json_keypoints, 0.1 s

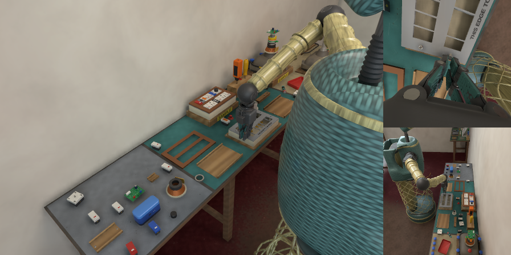R 456 -341 72, -1 -2 -100, -98 18 0, 8. Camera 63 655 933, 46 -65 -61, -84 -54 -6
{"arm": {"points": [456.6, -338.7, 192.5, 469.5, -343.1, 72.5, 442.3, -338.0, 72.5]}}

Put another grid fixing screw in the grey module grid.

{"arm": {"points": [456.6, -342.4, 190.2, 466.1, -344.2, 70.2, 446.5, -340.5, 70.2]}}
